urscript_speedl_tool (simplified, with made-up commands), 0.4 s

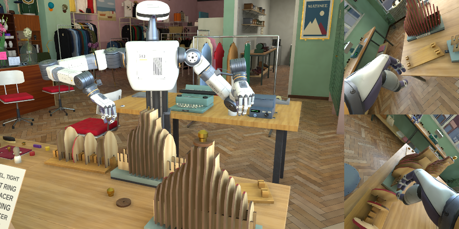R -311 399 1402, 1 100 -1, 95 -1 -32, 11, tips 14 34 124, 23 60 125, 6 60 125, -10 40 67, -22 39 60. L 302 345 1335, 0 100 0, -11 0 99, 23, tips 15 -28 124, 23 -66 126, 6 -66 125, -10 -40 66, -21 -39 59. Base. Camera 637, 0 26 97, 100 1 0

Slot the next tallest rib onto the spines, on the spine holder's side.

right: speedl(in_tool([0.001, -0.004, 0.014, 0.02, -0.01, 0.00]), a=5)
right: rq_move(226)
right: set_thumb([0.000, 0.000, 0.000])
right: set_index([0.000, 0.000, 0.000])
right: set_middle([0.000, 0.000, 0.000])
right: set_ring([0.000, 0.000, 0.000])
right: set_little([0.000, 0.000, 0.000])
left: speedl(in_tool([0.000, 0.000, 0.000, 0.00, 0.00, 0.00]), a=5)
left: rq_move(194)
left: set_thumb([0.000, 0.000, 0.000])
left: set_index([0.000, 0.000, 0.000])
left: set_middle([0.000, 0.000, 0.000])
left: set_ring([0.000, 0.000, 0.000])
left: set_little([0.000, 0.000, 0.000])
set_base([0.000, 0.000, 0.000])
